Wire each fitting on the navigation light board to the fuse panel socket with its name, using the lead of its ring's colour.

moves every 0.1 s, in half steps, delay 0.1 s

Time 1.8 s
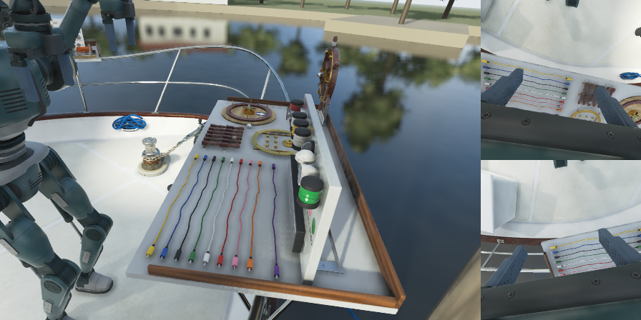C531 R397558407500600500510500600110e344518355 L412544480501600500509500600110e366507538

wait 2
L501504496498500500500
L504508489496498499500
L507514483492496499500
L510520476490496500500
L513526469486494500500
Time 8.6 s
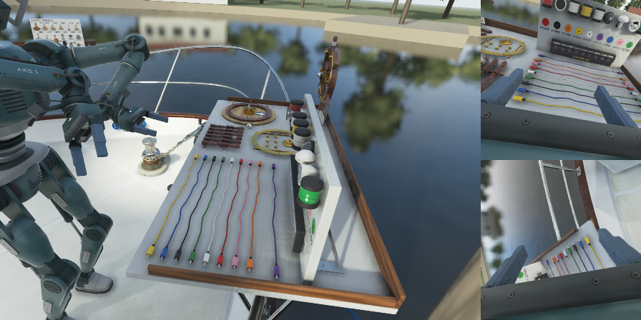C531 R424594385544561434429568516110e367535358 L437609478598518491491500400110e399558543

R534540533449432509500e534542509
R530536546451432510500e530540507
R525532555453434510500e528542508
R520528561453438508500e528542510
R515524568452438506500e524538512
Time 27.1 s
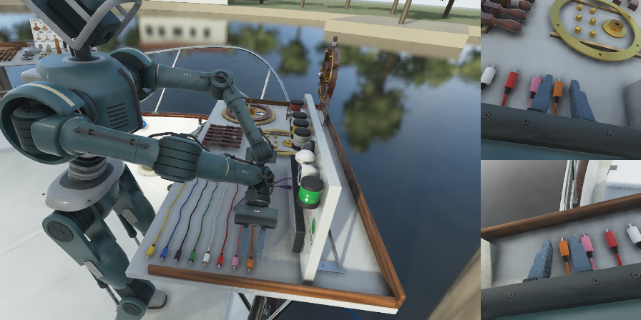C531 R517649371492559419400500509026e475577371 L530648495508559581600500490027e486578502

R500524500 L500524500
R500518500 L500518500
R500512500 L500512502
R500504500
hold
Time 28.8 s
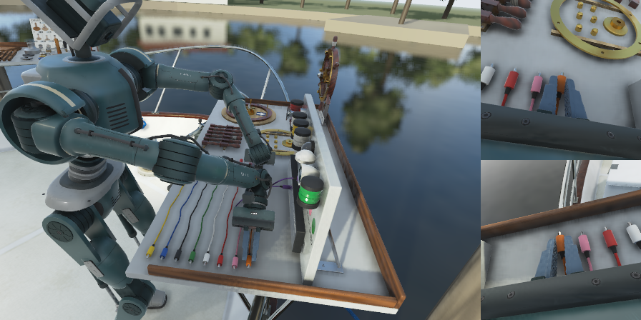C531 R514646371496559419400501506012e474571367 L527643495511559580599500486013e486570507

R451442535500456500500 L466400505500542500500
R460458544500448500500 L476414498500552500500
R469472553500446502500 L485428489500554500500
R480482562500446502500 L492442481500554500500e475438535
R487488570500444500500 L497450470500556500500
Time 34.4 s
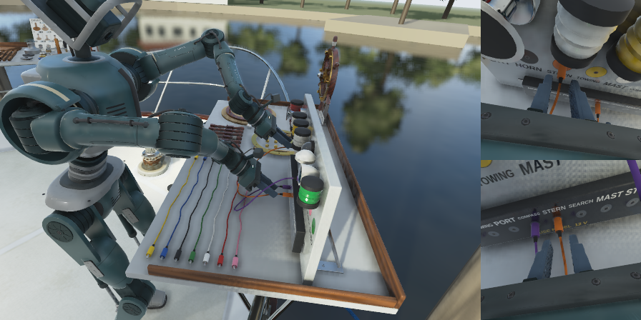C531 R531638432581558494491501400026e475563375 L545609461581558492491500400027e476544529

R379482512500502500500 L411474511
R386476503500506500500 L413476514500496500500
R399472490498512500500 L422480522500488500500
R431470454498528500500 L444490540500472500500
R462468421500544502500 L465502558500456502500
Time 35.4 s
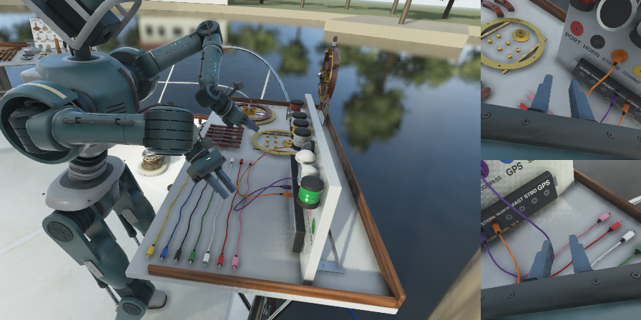C531 R501626404564559450438501421026e472558365 L520607483572558538547500412027e474540529

R500494416498554500500e489474487 L492524547502446502500e519520470
R503496423500554500500e491478489 L494526541500446502500e519520470
R505498427500554500500e492490483 L495530535500448500500
R506504435500552502500 L495538529500448500500
R508510441500552500500 L496542522500446500500
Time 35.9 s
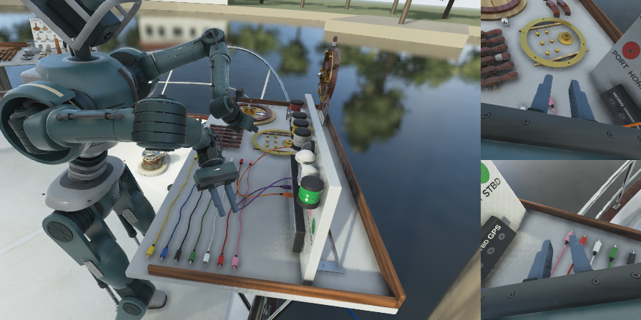C531 R502625384533559426408500460026e470555361 L518614494545559567583500444027e479547522

R511518449500552500500 L499550514500446500500
R514528454498552500500 L501560506500448500500
R519546464500548500500 L504580500500452500500
R522562474500540500500 L508592495500460500500e518572452
R519558486500526500500 L510582495500476500500
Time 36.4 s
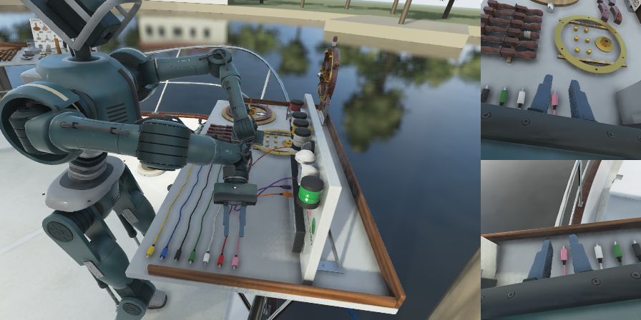C531 R507635373497559419400500504026e472566362 L519633495511559580599500486027e485564510

R511544493500512500500 L510556497500490500500
R506522499 L504528500
R502508500
hold
hold
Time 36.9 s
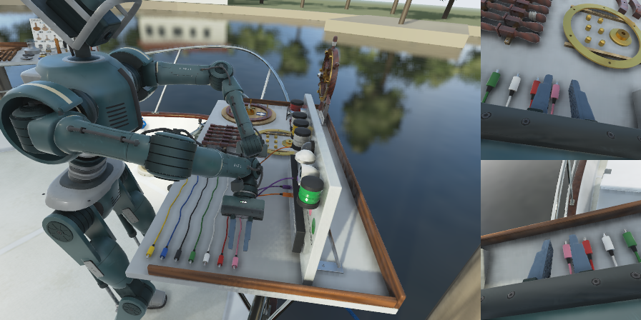C531 R508641372493559420400500509026e473571364 L520640494507559581600500491027e486570507

R498516498 L500516502
R496534496 L499534506
R495542494 L499542506
R498538496500502500500 L500538504
R498532498 L500532502
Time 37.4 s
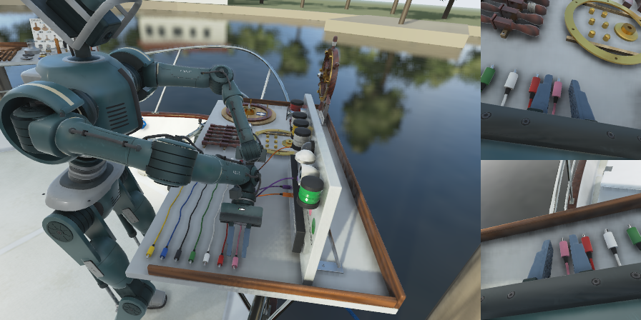C531 R508649371492559420400500510026e473576365 L520648496508559581600500491027e486575506

R498524500 L498526500
R500516500 L498518500
R500510500e503500508 L500510500
R500506500
L500502500
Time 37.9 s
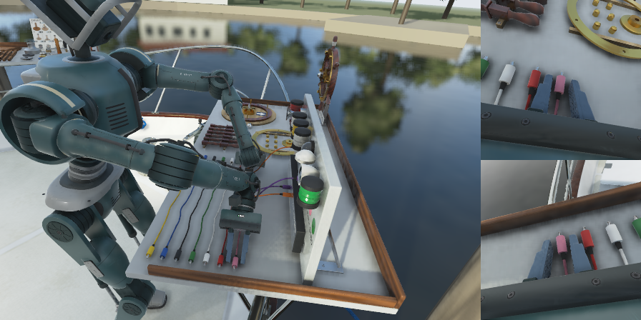C531 R508652371492559419401500510026e474578367 L520652496508559581600500491027e486577506

hold
hold
R500504500500498500473 L500502500500500500473
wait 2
R500504498
hold
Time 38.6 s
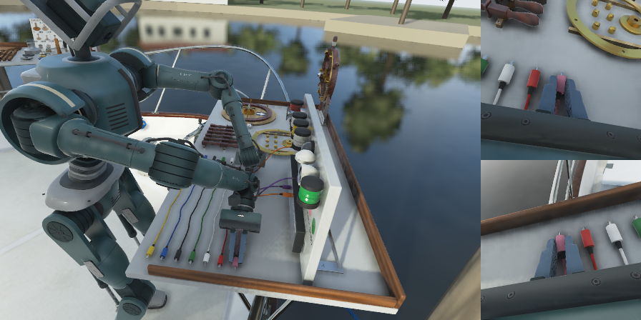C531 R508652372493558419400501509013e474577367 L520652496508559581600499491013e486577506

hold
R498492498 L498492500
R494470499 L494474501e501472506
R486436497500494500500 L484450498500506500500e502454516
R473408493500484500500 L465436491500518500500
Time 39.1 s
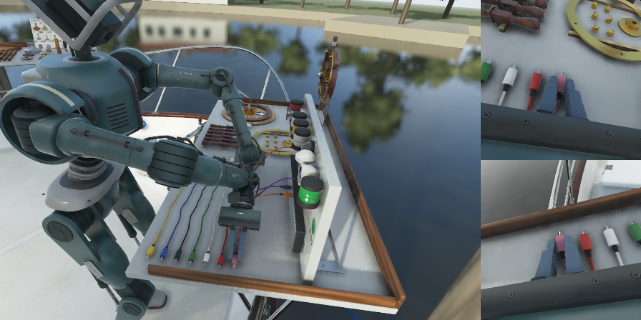C531 R506646371494559419400501508012e473573364 L519647495509559580599500489013e486572507

R469394489500470500500 L454436478500532500500
R479398486500456500500 L456446462500544500500
R491416487500448502500 L465460447500552500500
R499432492500444502500e460430456 L474472438500556500500
R506442501500444500500 L479482430500556500500
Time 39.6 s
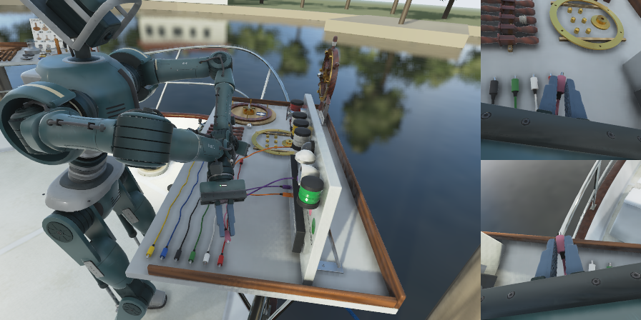C531 R502622368526559424405500468012e464552349 L509634485541559570587499450013e485560509

R511450509500444498500 L480488422500554500500
R515456515500446500500 L484492413500554500500
R520460522500444500500 L487494407500556500500
R523464530500444500500 L489496403500556500500e495484446
R525468534500444500500e460494458 L490500396500556500500e493484444
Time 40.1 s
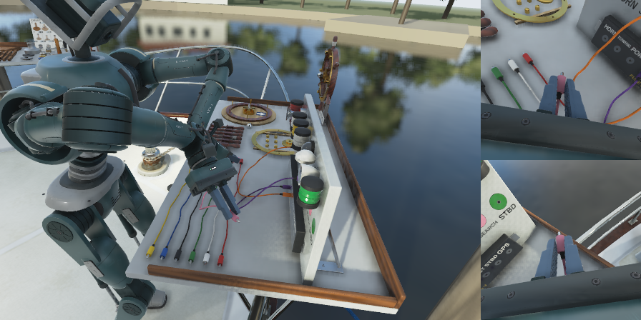C531 R506611373561559446433500425012e453542339 L505632461570558542552500414013e485556497

R530472537500444500500e459508454 L491502390500556500500
R532476539500444498500 L495504386498556500500
R536478545500444498500e464514463 L501506381498556500500
R543482546502444500500e468526465 L507508381500554500500
R556498535502454500500e484526475 L532514398500544500500
